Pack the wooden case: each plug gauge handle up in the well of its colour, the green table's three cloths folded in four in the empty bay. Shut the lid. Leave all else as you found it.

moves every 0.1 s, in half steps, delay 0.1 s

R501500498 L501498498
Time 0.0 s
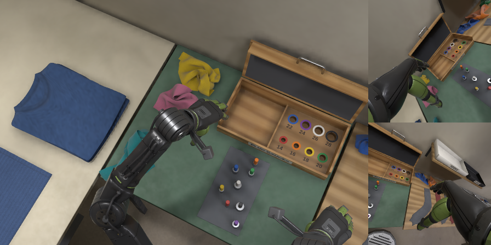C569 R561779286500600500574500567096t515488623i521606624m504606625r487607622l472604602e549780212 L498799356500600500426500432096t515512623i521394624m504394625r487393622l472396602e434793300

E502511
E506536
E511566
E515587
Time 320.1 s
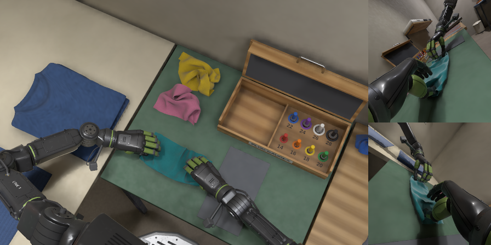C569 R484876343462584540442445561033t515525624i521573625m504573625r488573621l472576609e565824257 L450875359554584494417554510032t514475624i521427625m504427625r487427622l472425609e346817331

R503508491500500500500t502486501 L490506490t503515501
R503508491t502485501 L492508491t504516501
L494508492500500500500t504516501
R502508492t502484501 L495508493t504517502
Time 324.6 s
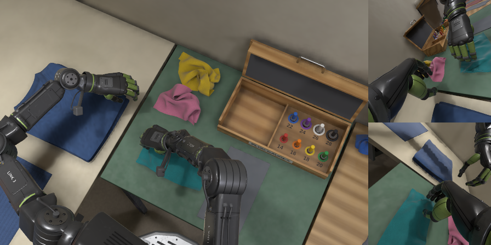C569 R451867362498600502412497548032t515523624i521570626m504571626r488571621l472573609e506763311 L432848401528596503405528491037t515479624i521427625m504427625r487427622l472425609e349802341

R481536501499496498500e490546510 L500482517501492504500
R496530501e498540508 L502486513499494503500
R499522498e502532506 L503488508499496503500
R501510497
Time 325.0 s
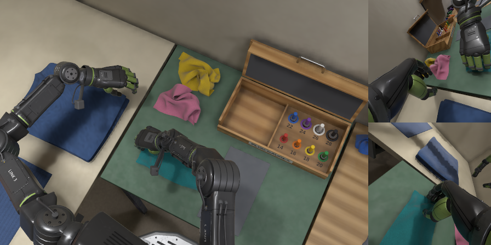C569 R447875363499600500411499546032t515523624i521570626m504571626r488571621l472573609e503771313 L432845405526597503404526486037t515479624i521427625m504427625r487427622l472425609e351801342

hold
hold
hold
hold
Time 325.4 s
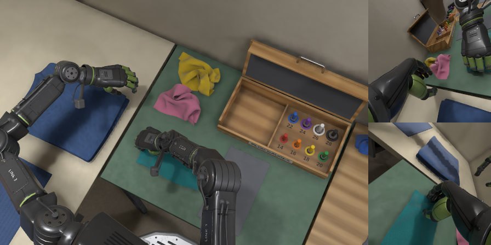C569 R447876363499600500411499546032t515523624i521570626m504571626r488571621l472573609e504773313 L432845405525597504404525486037t515479624i521427625m504427625r487427622l472425609e351801343

hold
L503496498
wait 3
R501500497
L502498496
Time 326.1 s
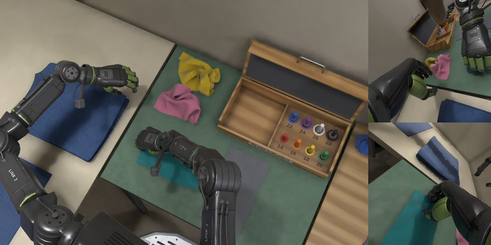C569 R447876363499600501411499546032t515523624i521570626m504571626r488571621l472573609e504773313 L432845405525597504404525486037t515479624i521427625m504427625r487427622l472425609e351801343

R503502498
R503506498
R503506498e504516502
R501506497e506516501
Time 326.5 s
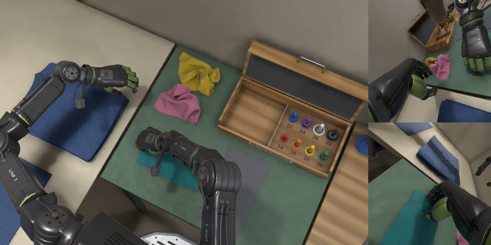C569 R447877363499600500411499546032t515523624i521570626m504571626r488571621l472573609e504774313 L432845405525597504404525486037t515479624i521427625m504427625r487427622l472425609e351801343

R502506499500502500500e504512499
R503506498 L501496497
R503504498
R501504497
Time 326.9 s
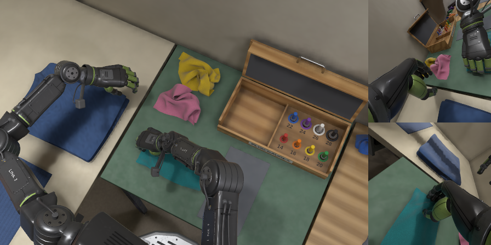C569 R447878363499600500411499546032t515524624i521570626m504571626r488571621l472573609e505777313 L432845405525597504404525486037t515479624i521427625m504427625r487427622l472425609e351801343

R501498497
hold
hold
hold
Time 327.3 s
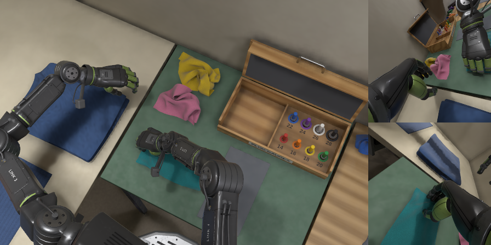C569 R447878363499600500411499546032t515523624i521570626m504570626r488571621l472573609e505777313 L432845405525597504404525486037t515479624i521427625m504427625r487427622l472425609e351801343

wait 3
R501500497
R501502497
hold
R502502496
hold
Rt500500501
Ri501501500
Ri501501499
hold
hold
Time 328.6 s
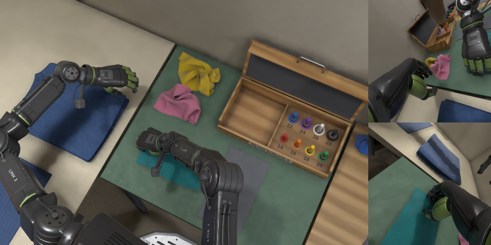C569 R447878363499600500411499546032t515524625i521571625m504570626r488571621l472573609e505777314 L432845405525597504404525486037t515479624i521427625m504427625r487427622l472425609e351801343

Rt500499500
Ri499500501
R501502497500500500500
R501502497499500498500
R501502497501500497500t500498500i500499500
R501502497501500497500
